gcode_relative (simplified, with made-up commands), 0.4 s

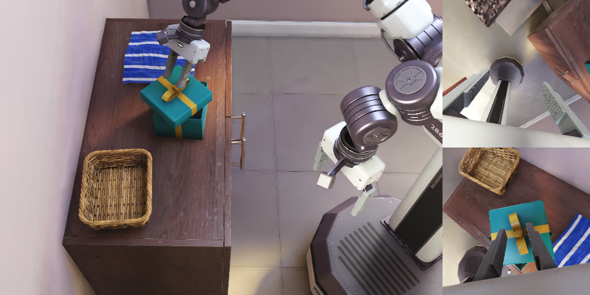R 530 -559 972, 48 13 -87, 27 -96 0, 38. L 444 -44 1130, 0 0 -100, 0 -100 0, 104. Camera 883 216 1975, -30 -45 -84, -84 54 1

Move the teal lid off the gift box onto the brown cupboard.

T1 G91 G1 X0.8 Y0.0 Z-25.6 A0.0 B0.1 C-0.5 S37.8
